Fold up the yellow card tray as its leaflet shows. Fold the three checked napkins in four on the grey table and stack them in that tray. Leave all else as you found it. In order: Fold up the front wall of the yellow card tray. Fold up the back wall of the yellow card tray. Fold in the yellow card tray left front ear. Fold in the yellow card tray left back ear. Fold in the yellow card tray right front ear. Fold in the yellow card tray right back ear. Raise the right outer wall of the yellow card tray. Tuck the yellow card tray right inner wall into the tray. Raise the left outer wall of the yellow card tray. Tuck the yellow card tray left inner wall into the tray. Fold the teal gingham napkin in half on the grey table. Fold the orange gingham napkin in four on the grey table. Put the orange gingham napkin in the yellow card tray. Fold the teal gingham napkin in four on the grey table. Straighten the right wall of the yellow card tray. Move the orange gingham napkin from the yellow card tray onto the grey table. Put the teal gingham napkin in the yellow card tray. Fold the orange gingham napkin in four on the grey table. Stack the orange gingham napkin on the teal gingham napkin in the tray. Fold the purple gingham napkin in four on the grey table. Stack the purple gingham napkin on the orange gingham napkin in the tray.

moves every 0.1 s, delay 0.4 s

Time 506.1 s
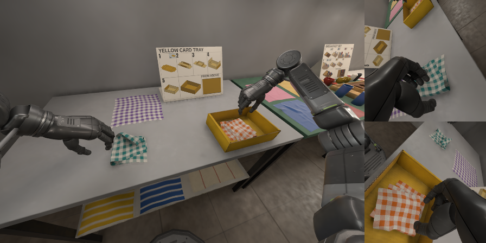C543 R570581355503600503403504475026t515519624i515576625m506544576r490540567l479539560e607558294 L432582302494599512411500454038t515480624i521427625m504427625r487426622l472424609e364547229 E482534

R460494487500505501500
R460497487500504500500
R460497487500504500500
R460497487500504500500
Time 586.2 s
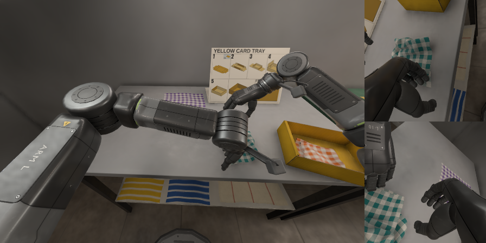C543 R549581339500600500401500513040t515520624i521574626m504575625r488574622l472576609e607557276 L534600300486598489425482437040t515481625i521426625m504426625r487425621l472423609e444542303 E502534

hold
L499502499
Lm499499501
Li500498501
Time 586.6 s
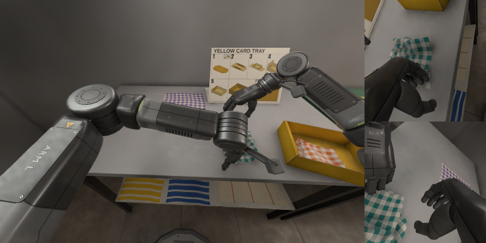C543 R549581339500600500401500513040t515520624i521574626m504575625r488574622l472576609e607557276 L535602301486598489425482437039t515481625i521427625m504426625r487425621l472423609e445543303 E502534

hold
Lm500498501
Rt500502500i500497500m500498500r500498500l500498500 L498501499t500499500i501500500m500499500r500502500l500502500
R498500498t500504500m500499500 L498496499t500498500m500501500
R496501497501499499500t501513498i500493499m500497500 L498490499
R494502495501497499500t500502500i500498500m500499500 L500484499501502500500
R493502493500497500500t500498500i500501500m500499500 L501482499502505499500
R492504492500496500500 L503487500503508498500
